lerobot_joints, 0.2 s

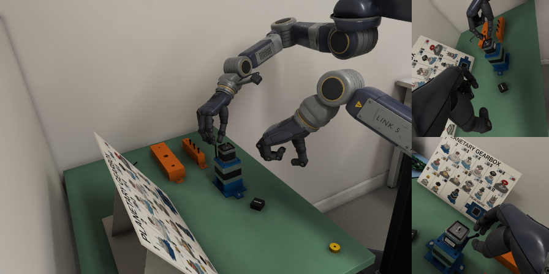R joints 86 85 -101 106 93 -29 3, 494 -290 148, 18 29 -94, 94 22 25, 14, tips 15 32 124, 24 61 125, 6 62 125, -10 40 66, -21 39 60. L joints 20 70 -73 103 59 -76 21, 437 -56 171, 0 0 -100, -57 82 0, 27, tips 16 -18 107, 16 -76 108, 6 -44 74, -10 -40 66, -22 -39 60. Torso joints 559. Base. Camera 845 470 607, -34 -81 -47, -90 43 -9
{"right_j1.pos": 86.2, "right_j2.pos": 84.6, "right_j3.pos": -100.6, "right_j4.pos": 105.6, "right_j5.pos": 92.7, "right_j6.pos": -28.7, "right_j7.pos": 3.1, "right_grip.pos": 15, "right_thumb_x.pos": 14.8, "right_thumb_y.pos": 32.2, "right_thumb_z.pos": 124.3, "right_index_x.pos": 24.1, "right_index_y.pos": 61.2, "right_index_z.pos": 125.3, "right_middle_x.pos": 6.0, "right_middle_y.pos": 61.6, "right_middle_z.pos": 125.0, "right_ring_x.pos": -9.9, "right_ring_y.pos": 40.1, "right_ring_z.pos": 66.0, "right_little_x.pos": -21.4, "right_little_y.pos": 38.8, "right_little_z.pos": 59.8, "left_j1.pos": 19.9, "left_j2.pos": 69.6, "left_j3.pos": -72.9, "left_j4.pos": 102.8, "left_j5.pos": 59.4, "left_j6.pos": -75.6, "left_j7.pos": 21.0, "left_grip.pos": 28, "left_thumb_x.pos": 15.9, "left_thumb_y.pos": -17.7, "left_thumb_z.pos": 106.7, "left_index_x.pos": 16.3, "left_index_y.pos": -75.6, "left_index_z.pos": 107.8, "left_middle_x.pos": 6.3, "left_middle_y.pos": -43.8, "left_middle_z.pos": 73.9, "left_ring_x.pos": -10.1, "left_ring_y.pos": -40.0, "left_ring_z.pos": 65.9, "left_little_x.pos": -21.7, "left_little_y.pos": -38.7, "left_little_z.pos": 59.7, "t1.pos": 559.1, "forward.pos": 0.0, "left.pos": 0.0, "turn_left.pos": 0.0}

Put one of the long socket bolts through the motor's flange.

{"right_j1.pos": 86.2, "right_j2.pos": 84.6, "right_j3.pos": -100.6, "right_j4.pos": 105.6, "right_j5.pos": 92.7, "right_j6.pos": -28.7, "right_j7.pos": 3.1, "right_grip.pos": 7, "right_thumb_x.pos": 14.8, "right_thumb_y.pos": 36.7, "right_thumb_z.pos": 124.3, "right_index_x.pos": 24.0, "right_index_y.pos": 56.3, "right_index_z.pos": 125.3, "right_middle_x.pos": 6.0, "right_middle_y.pos": 57.6, "right_middle_z.pos": 125.0, "right_ring_x.pos": -9.9, "right_ring_y.pos": 40.2, "right_ring_z.pos": 65.6, "right_little_x.pos": -21.2, "right_little_y.pos": 39.3, "right_little_z.pos": 59.3, "left_j1.pos": 19.9, "left_j2.pos": 69.6, "left_j3.pos": -72.9, "left_j4.pos": 102.8, "left_j5.pos": 59.4, "left_j6.pos": -75.6, "left_j7.pos": 21.0, "left_grip.pos": 28, "left_thumb_x.pos": 15.9, "left_thumb_y.pos": -17.6, "left_thumb_z.pos": 106.7, "left_index_x.pos": 16.3, "left_index_y.pos": -75.6, "left_index_z.pos": 107.8, "left_middle_x.pos": 6.3, "left_middle_y.pos": -43.8, "left_middle_z.pos": 74.0, "left_ring_x.pos": -10.2, "left_ring_y.pos": -40.1, "left_ring_z.pos": 65.7, "left_little_x.pos": -21.4, "left_little_y.pos": -38.7, "left_little_z.pos": 59.8, "t1.pos": 559.1, "forward.pos": -0.1, "left.pos": 0.1, "turn_left.pos": 0.0}
